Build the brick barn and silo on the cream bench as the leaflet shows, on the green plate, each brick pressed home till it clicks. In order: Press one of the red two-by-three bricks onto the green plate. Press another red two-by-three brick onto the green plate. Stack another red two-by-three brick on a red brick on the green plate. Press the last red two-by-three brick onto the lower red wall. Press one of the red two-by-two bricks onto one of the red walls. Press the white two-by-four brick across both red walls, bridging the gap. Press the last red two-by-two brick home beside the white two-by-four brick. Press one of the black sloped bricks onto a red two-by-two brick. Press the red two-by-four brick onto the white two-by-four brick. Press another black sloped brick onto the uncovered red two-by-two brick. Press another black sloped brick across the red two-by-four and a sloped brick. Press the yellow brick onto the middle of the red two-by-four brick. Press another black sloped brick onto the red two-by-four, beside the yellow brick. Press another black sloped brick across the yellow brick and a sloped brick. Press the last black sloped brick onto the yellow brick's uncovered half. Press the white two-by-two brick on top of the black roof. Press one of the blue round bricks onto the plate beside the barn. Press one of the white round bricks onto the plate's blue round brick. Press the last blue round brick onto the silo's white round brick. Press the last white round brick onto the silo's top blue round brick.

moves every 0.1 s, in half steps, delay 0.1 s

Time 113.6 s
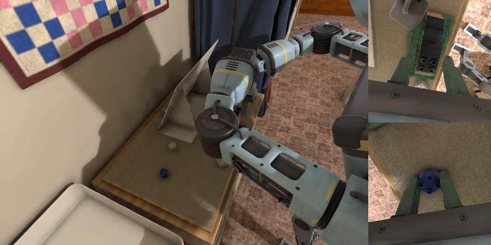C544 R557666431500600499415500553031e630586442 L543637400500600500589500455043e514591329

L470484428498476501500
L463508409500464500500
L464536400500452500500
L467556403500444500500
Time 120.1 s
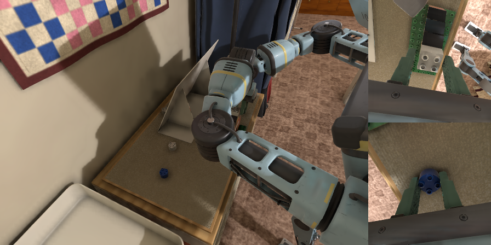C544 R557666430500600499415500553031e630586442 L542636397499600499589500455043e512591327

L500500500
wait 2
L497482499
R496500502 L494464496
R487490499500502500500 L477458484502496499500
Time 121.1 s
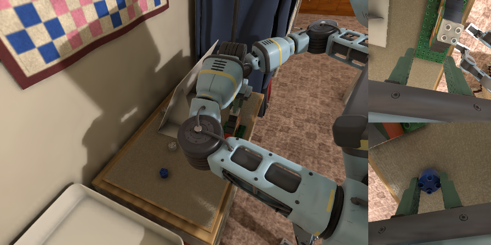C544 R548659428500600498417501556031e624584440 L529628389501600503592501461047e505588319

R407454426502514499500 L382538448507482497500e453526410
R416462411501518502500 L382546461507482497500
R429472396501520502500e424486442 L382554472507484497500
R444486385501522502500e432490443 L382564487508486499500
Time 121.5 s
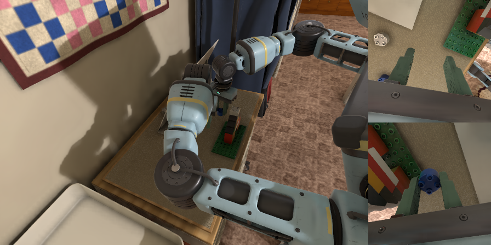C544 R529650411500600499424500565031e605581430 L504637379503600509596500474047e494593300

R461502379500522500500e442498445 L388572500508486499500
R484522378498524501500e455506454 L408576511506490499500
R506536383499524503500e463510462 L429568517504494500500
R525548405500520500500 L456554515503496501500
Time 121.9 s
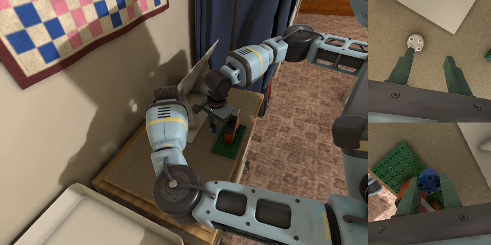C544 R522652385499600499436500577031e592579418 L482652379503599514598499482047e493599295

R535548432500516500500 L478536510
R531538457498510501500 L494516505
R523526479498506501500 L500506504
R512512492
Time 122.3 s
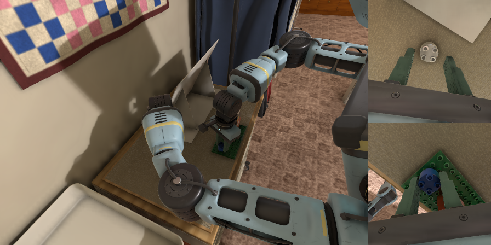C544 R528661372499600499444500583031e589583415 L477658381503599515599500483047e495602298

hold
R500500500
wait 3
R500500500
R502500499
hold
hold
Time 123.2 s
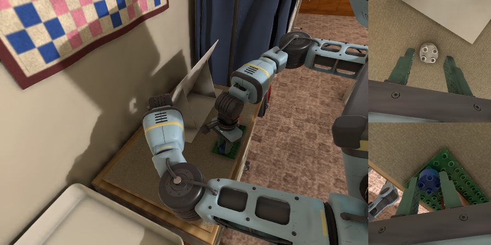C544 R529662371499600499445500583031e589584416 L477658381503599515599500483047e495602298

hold
R499506498 L499510498501498502500
R501512497499498498500 L499520498501496502500
R504510498 L499530498
R504504500 L499530503
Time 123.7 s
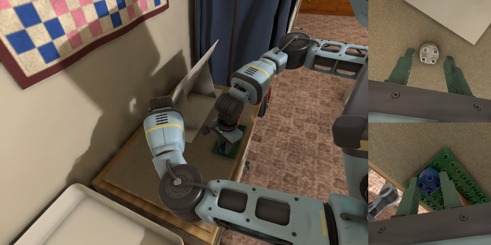C544 R530663371500600499444501583031e589585415 L477660381502599515599501484047e495604298

R501502502 L501524502
R497504503 L500514500500500500460
R497512503 L500506500500500500460
R498520501 L500502500500500500463
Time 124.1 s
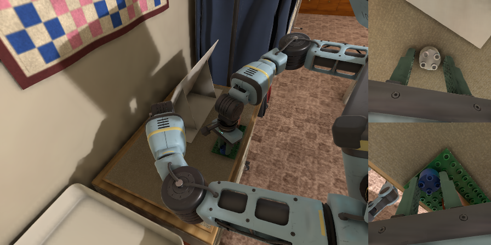C544 R530663371500600498444501583031e589585415 L477665381502599515599501485044e496606298

R500526500
R500528500 L498502501
hold
hold
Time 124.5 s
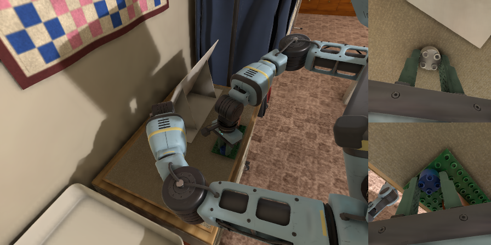C544 R530664371500600498444501583031e589586415 L478665381502599515599501485030e496606298

hold
hold
R500516500e496500495
R501504502500500500512
R500500500
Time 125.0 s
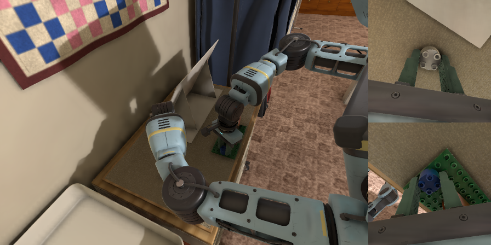C544 R530664371500600499444501583031e589586415 L478665381502599515599501485030e496606298

hold
hold
R498500501
hold
hold
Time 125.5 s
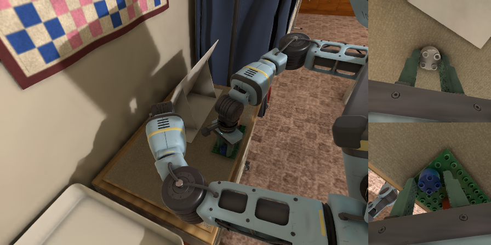C544 R530664371500600499444501583043e589585415 L477665381502599515599501485030e496606298

hold
R500482500
R497462503 L502500499
R489432518 L513496494500502500500
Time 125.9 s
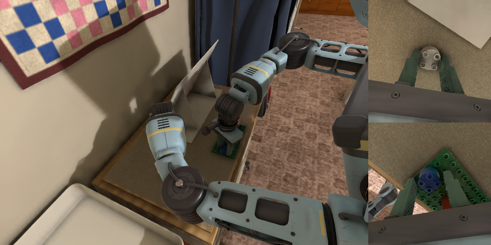C544 R530661371500600499444501583043e589584415 L477665381502599515599501485030e496606298

R482414537500500500503 L531488490500506500500
R476414564e516458515 L562476481500510500500
R474432588e518466516 L592470476499514498500e485492463
R476456612e523482522 L608468473499516498500
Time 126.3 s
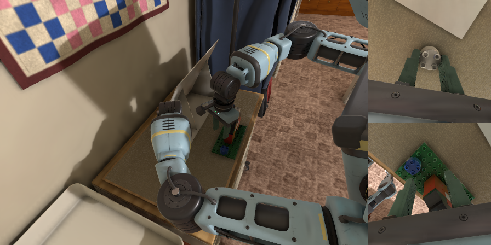C544 R525645381499600499444501583046e592577418 L487662378502599515598501480030e494606294

R483482622e521498523 L618468475497518499500
R492510624502500499500 L623472480497520499500
R501532618 L621476485497520499500
R510550594 L608488491499518498500
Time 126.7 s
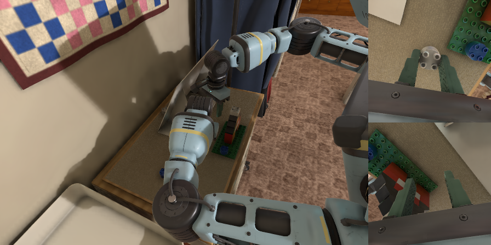C544 R523642404500600499444501583046e597575423 L509656373504599514595501468030e492605290

R514556570 L589498497499516498500
R513548538 L559508500499512498500
R507532516 L534514502500508500500
R502516504
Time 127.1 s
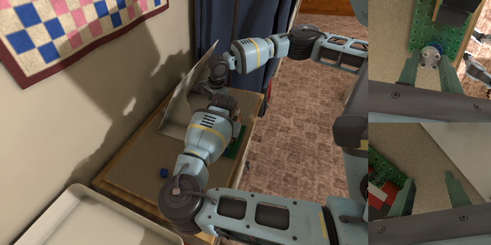C544 R525653420500600499444500583046e601582426 L528656372506599513590500457030e494606294

hold
R500500500 L500500500
hold
L500502500
L501508497499502498500
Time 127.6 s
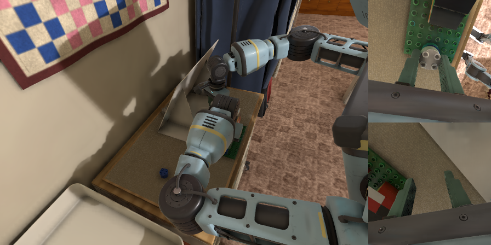C544 R526654420500600500444500583046e601584427 L529656372506599513590500456030e495607294

L502514495
L504510498500502500500
L504504500
L502504504
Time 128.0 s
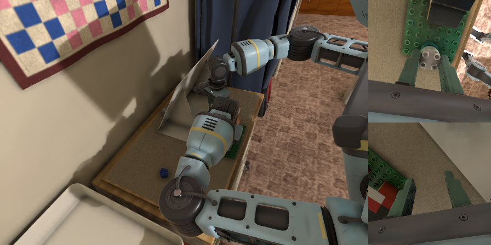C544 R525654420500600500444500583046e601583427 L529658371507599513589500455030e495608294

L497506503
L499514503
L500522500
L500528500
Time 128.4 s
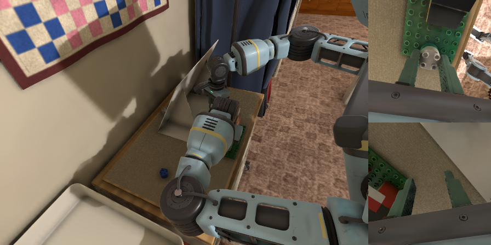C544 R526654420500600500444500583046e601583427 L529659372507599513589500455030e495608294

L500530500
L500532500
hold
hold
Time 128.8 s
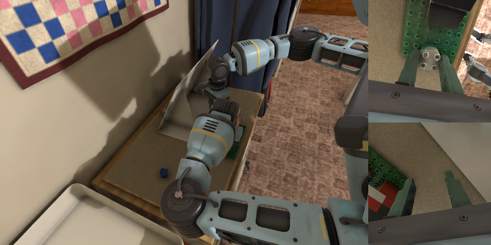C544 R526654420500600500444500583046e601584427 L529659372507599514589500455030e495609293

L500516500e498498501
L500502500497500499512
L500500500
hold
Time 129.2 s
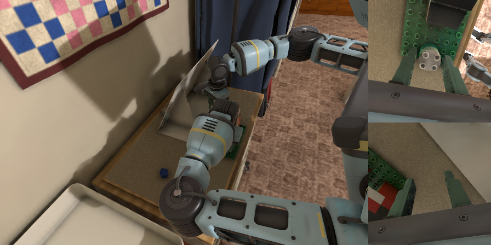C544 R526655420500600500444500583046e601584427 L530660371507599513589500455040e495608293

hold
R502498499 L499496498
R505486498e503484503 L495480494498500501500
R515466495 L488460488495500504500
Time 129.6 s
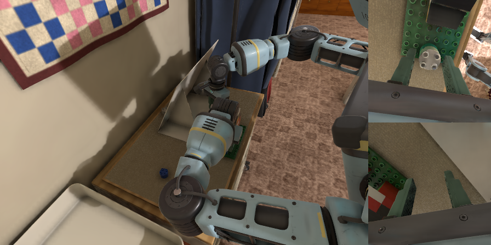C544 R526654420500600500444500583046e601584427 L529659371507599513589499455042e495608294

R533438485 L473440475488500508500
R549418473 L461432463482500508504
R556402464e546436523 L465442467484500507500
R560400458 L478466475487500506500
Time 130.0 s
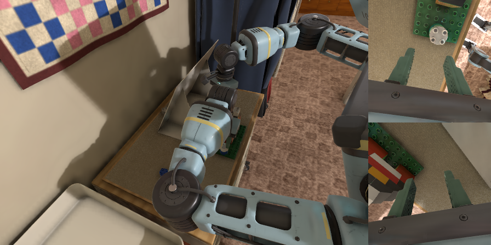C544 R533639416499600500444500583046e608576431 L523646366502600504589500455046e492601293

R559400451 L490486487
R557404446
R550418445e526450499
R539436450e517456494
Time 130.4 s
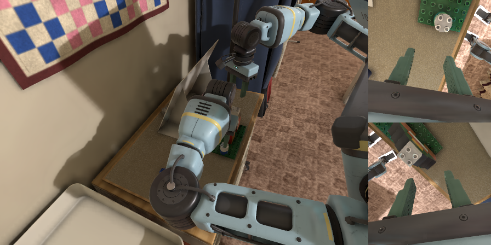C544 R546619405499600500444499583046e617563434 L521643363500600500589500455046e492597293

R526458460
R516478473
R508490488
hold
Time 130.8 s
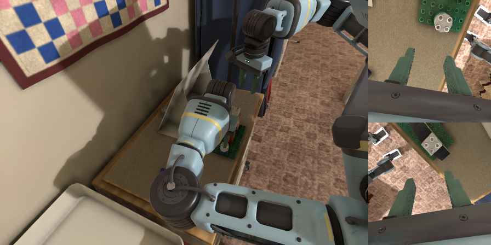C544 R551611398500600500444500583046e620556433 L521643363500600500589500455046e492597293

R500500500
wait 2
B501497505
B503493515
B505488527
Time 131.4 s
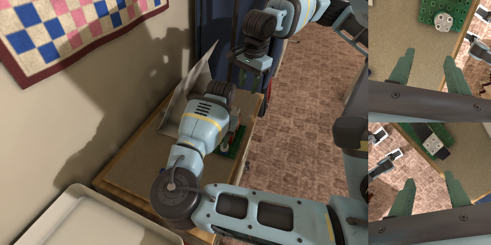C544 R550610397500600500443500582046e619556433 L521643363500600500590500456046e492597293

L499500503 B506483537
B508478546
B510473555
B512470562
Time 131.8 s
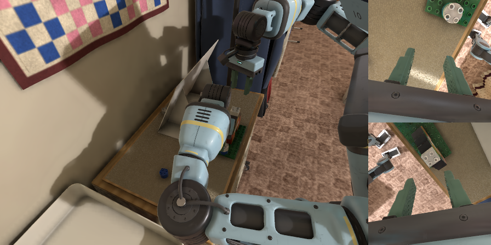C544 R542610396500600500434500575046e608556439 L517643358500600500594500467046e496597286

B513468568
B514466573
B514464576
B515464577
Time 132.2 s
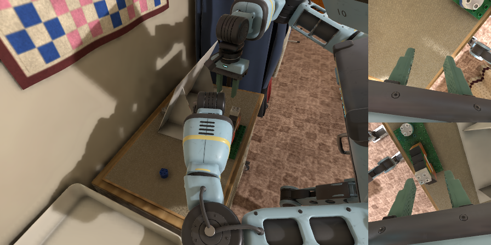C544 R529611392500600500420500560046e586556447 L512643350500600500599500487046e507597275

B515464577
B515465575
B514466572
B513469567
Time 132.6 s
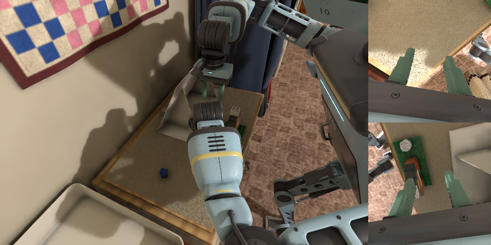C544 R516611384500600500408500540046e559556451 L509643339500600500600500510046e521597265

B511472561
B509475553
B508479545
B506484535
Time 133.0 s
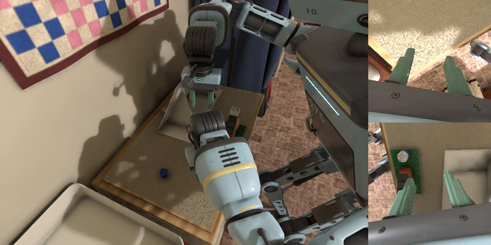C544 R508611376500600500403500523046e537556449 L509643331500600500596500527046e534597259

B504488524
B502493513
hold
hold
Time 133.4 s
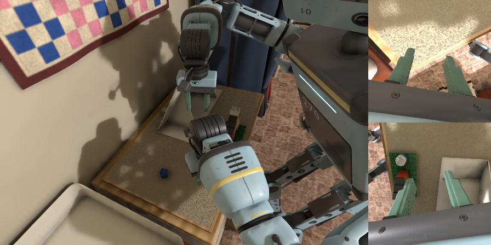C544 R505611373500600500402500517046e528556447 L509643328500600500594500533046e540597258

hold
hold
hold
hold
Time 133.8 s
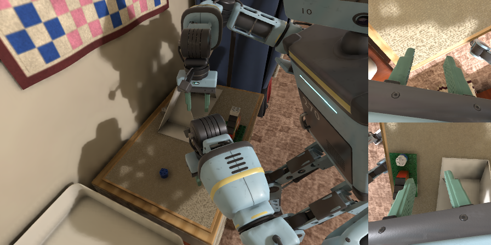C544 R505611373500600500402500517046e528556447 L509643328500600500594500533046e540597258

Re505484498
Re514464496
Re516456493
Re517454490
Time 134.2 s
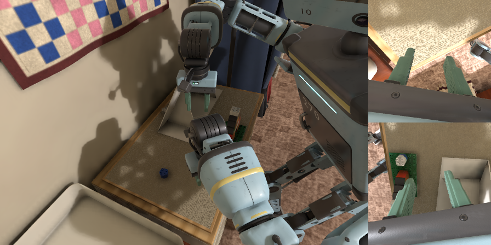C544 R505611373500600500402500517046e529553447 L509643328500600500594500533046e540597258

Re517458490
hold
R500500500
hold
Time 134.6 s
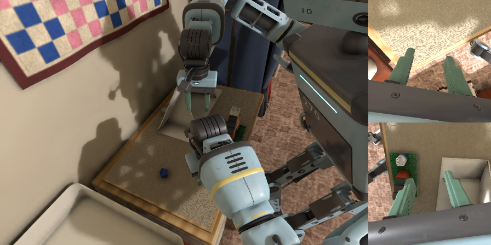C544 R505611373500600500402500517046e532545445 L509643328500600500594500533046e540597258

hold
R488488499500506500500 L484502507500506500500
R469478499500516500500 L463506515500514500500
R434476505500542500500 L433520530500530500500
R407482513500566500500e494498472 L408534544500544500500
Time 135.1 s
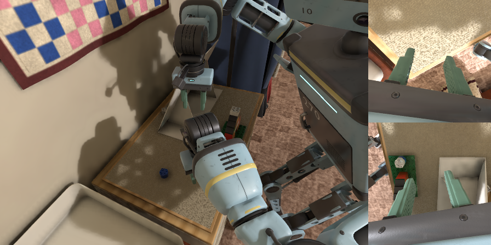C544 R501607373500600500403500526046e532545444 L504644330500600500597500526046e538597260

R400494526500580500500e493502475 L399544554500554500500
R407506533498584501500e491508480 L400546556501558502500
R420518543499586503500e491512489 L409542552501552502500
R428524550501588502500e491516495 L420536547501540502500
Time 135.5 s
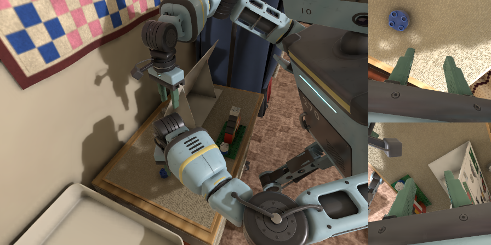C544 R480607379501600499435501576046e530546439 L483653341501600500599499487046e532598279

R436532557500590500500e490520502 L439528536502526504500
R441540564500594500500e490524507 L461520524502514504500
R449546571501594502500e491534524 L479510512501506502500
R458552578501594502500 L491504504
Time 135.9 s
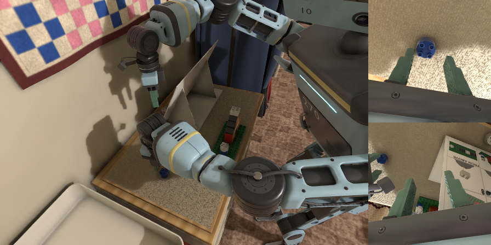C544 R467615392501600500497500600046e528550439 L472658348500600500596500471046e530598297

R468560589501594502500
R479568595500592500500e500544553
R490574599500586500500e505552566
R500580601500580500500e512552569
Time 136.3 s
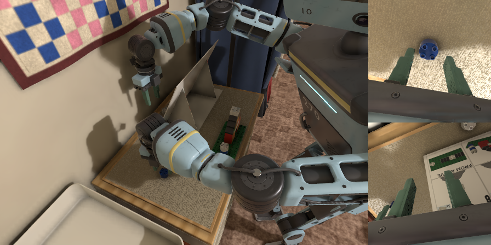C544 R461626408500600500555500584046e527558447 L471659348500600500596500470046e530598299

R509582597501568502500e519540566
R517590591501556502500e521546565
R519584575501542502500e519544553 L500498500
R518580555500526500500
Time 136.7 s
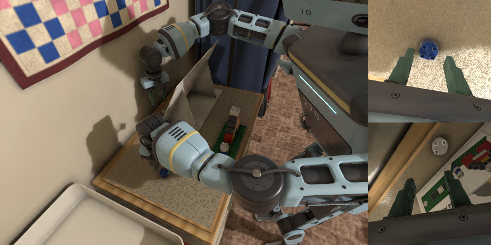C544 R464646431500600500591500542046e530569462 L471658348500600500596500470046e530599299

R512564532500514500500
R506544513
R502522504
hold
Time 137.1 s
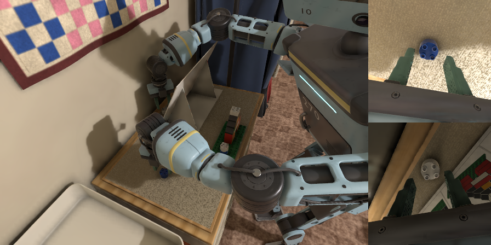C544 R466658437500600500594500533046e532576467 L471659348500600500596500470046e530599299

R500500500
hold
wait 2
R502510504 L499510503500498500500
R501520508 L498520505
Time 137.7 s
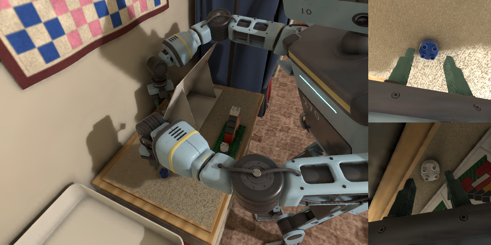C544 R466659437500600500594500533046e532576467 L471659348500600500596500470046e530598299

R501530506 L497530503
R499530503 L498530501
R500524500 L500524500
R500514500 L500514500
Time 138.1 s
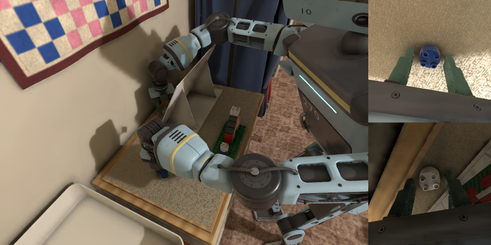C544 R466665438500600500594500533046e532579466 L471665349500600500596500471046e531601301

hold
hold
R500500500500500500460 L500500500500498500460
R500500500500500500460 L500500500500498500460
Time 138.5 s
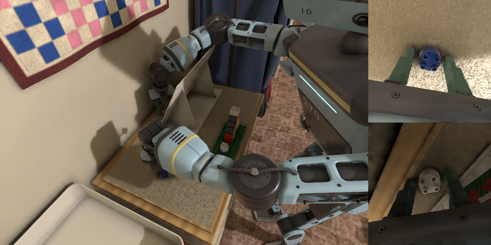C544 R466666438500600500594500533046e532580466 L471666349500600500596500471045e531602302

R500500500500500500460 L500500500500500500462
R500502500500500500469
hold
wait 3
L511494506
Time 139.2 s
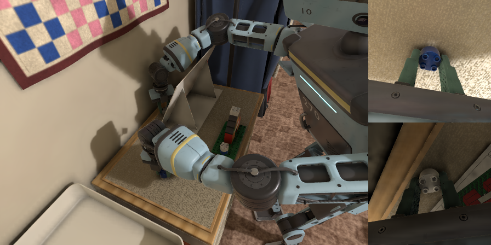C544 R466666438500600500594500533030e532580466 L471666349500600500596500472030e531602302

L528486514500502500500
L555476525500504500500
L580468532500506500500e498492452
L596462538499508498500
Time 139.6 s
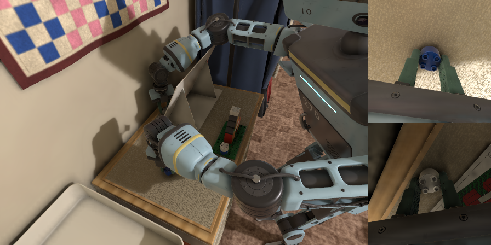C544 R466666438500600500594500533030e532580466 L477663352500600500596500470030e531602297

L604458541499510498500
L607460542499510498500
L608464541499510498500
L608470541499510498500e499494503
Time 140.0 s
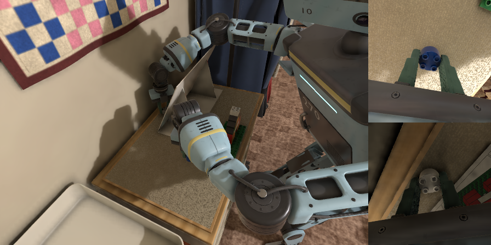C544 R466666438500600500594500533030e532580466 L499655360499600500593501464030e531601290

L607476542499510498500e499496512
L594486539499508498500e497500519
L578496533501506497500
L554500522502504499500
